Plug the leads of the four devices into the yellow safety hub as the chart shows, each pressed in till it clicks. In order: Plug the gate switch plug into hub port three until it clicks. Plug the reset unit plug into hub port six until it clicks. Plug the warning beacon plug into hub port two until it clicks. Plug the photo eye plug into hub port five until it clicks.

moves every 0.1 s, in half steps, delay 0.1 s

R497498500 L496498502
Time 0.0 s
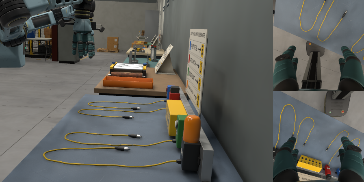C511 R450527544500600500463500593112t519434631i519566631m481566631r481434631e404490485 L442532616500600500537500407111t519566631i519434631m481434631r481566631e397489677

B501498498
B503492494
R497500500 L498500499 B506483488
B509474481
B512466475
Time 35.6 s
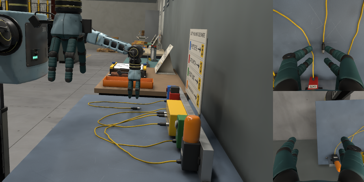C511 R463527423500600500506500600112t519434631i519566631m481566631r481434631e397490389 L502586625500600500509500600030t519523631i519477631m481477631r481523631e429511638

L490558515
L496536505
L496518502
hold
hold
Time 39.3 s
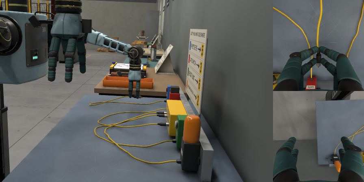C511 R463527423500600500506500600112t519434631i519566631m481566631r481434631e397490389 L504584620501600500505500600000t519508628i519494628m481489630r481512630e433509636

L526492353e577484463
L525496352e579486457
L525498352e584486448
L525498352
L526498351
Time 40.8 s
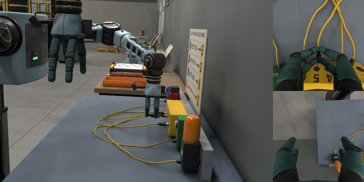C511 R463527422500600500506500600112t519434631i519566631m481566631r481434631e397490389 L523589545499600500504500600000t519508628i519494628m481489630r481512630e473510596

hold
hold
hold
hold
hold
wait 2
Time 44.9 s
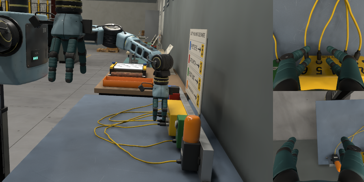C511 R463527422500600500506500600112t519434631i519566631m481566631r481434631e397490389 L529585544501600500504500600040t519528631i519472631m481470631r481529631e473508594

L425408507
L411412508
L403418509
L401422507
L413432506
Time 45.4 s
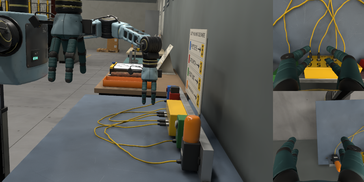C511 R463527422500600500506500600112t519434631i519566631m481566631r481434631e397490389 L514568544502600500504500600040t519528631i519472631m481472631r481529631e467499606

L428446507
L454466505
L473482503
hold
hold
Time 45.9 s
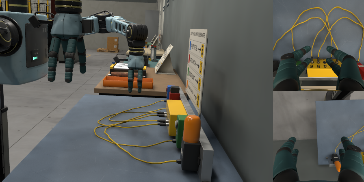C511 R463527422500600500506500600112t519434631i519566631m481566631r481434631e397490389 L503560545501600500504500600040t519528631i519472631m481472631r481529631e463496610

hold
hold
hold
hold
hold
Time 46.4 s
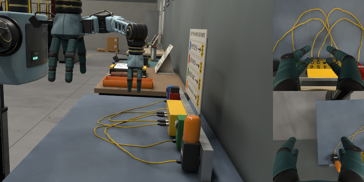C511 R463527422500600500506500600112t519434631i519566631m481566631r481434631e397490389 L503559545500600500504500600040t519528631i519472631m481472631r481529631e464496610

hold
hold
hold
hold
hold
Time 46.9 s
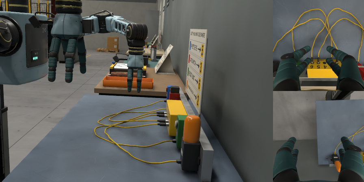C511 R463527422500600500506500600112t519434631i519566631m481566631r481434631e397490389 L503559545500600500504500600040t519528631i519472631m481472631r481529631e464496610

done
